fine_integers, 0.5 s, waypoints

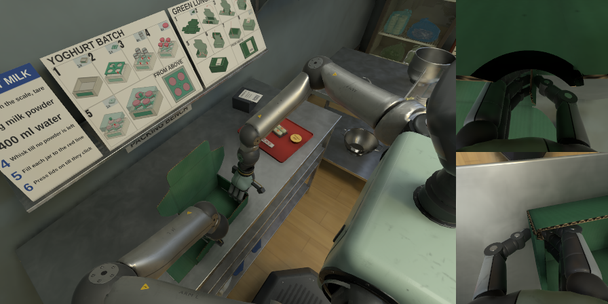R 478 -93 28, 2 15 -99, 5 99 15, 4, tips 0 -9 141, 23 11 145, 0 13 145, -23 14 145. L 543 120 42, 59 -3 -80, 4 100 -1, 0, tips 0 11 145, 23 -9 147, 0 -6 147, -23 -2 145. Base. Camera 174 314 886, 44 -49 -76, -77 -63 -4
47803,-9320,2844,810,31203,2335,362,0,-865,14055,2303,1143,14470,0,1267,14503,-2303,1413,14488,54289,12013,4219,420,25039,-264,0,0,1115,14507,2303,-907,14715,0,-605,14716,-2303,-235,14455,0,0,0

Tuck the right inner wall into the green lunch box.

47656,-9222,2555,829,31228,2329,44,0,-815,14104,2303,1090,14482,0,987,14406,-2303,1252,14416,54290,11961,4121,440,25102,-280,954,0,1761,14526,2303,-1529,14718,0,-1191,14721,-2303,-836,14468,-3,7,-2
